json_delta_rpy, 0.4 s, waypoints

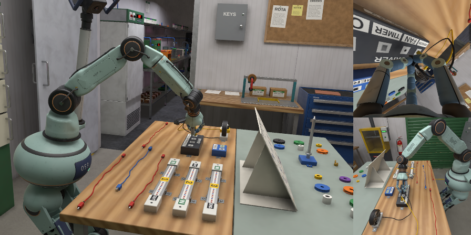R 508 326 87, -3 61 -79, -2 79 61, 5, tips 0 -8 144, 12 4 145, -11 3 145. Base. Camera 754 -1245 561, -21 95 -25, 97 23 5

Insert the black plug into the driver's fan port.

{"arm": {"position": {"x": -0.7, "y": -0.2, "z": -13.6}, "rotation": {"roll": -0.6, "pitch": -0.3, "yaw": 0.2}, "grip": 0.00, "thumb": {"thumb_x": 0.0, "thumb_y": 4.0, "thumb_z": -2.0}, "index": {"index_x": -21.0, "index_y": -5.0, "index_z": -12.0}, "middle": {"middle_x": 21.0, "middle_y": -5.0, "middle_z": -13.0}}}
